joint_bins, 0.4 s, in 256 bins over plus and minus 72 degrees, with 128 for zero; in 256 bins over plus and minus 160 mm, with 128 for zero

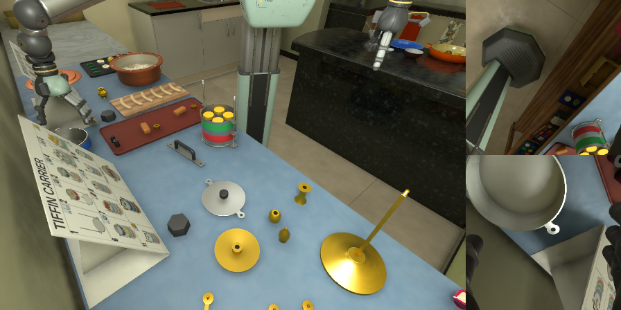R joints 92 74 -119 36 -65 27 -34, 419 -796 1004, 17 -1 -99, -5 100 -2, 120, tips 0 -69 145, 23 68 147, 0 68 147, -23 68 147. L joints 135 45 -127 122 -72 25 -53, 449 242 1182, -1 0 -100, 83 -56 0, 126, tips 0 85 139, 23 -84 140, 0 -84 140, -23 -84 140. Torso joints 863. Base. Camera 1168 -352 1456, -74 12 -67, 15 99 2

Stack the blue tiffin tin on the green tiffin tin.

130 129 127 124 125 129 127 255 128 120 125 128 136 125 128 137 125 128 137 126 128 128 128 128 128 128 128 255 128 128 128 128 128 128 128 128 128 128 128 128 128 128 128 128
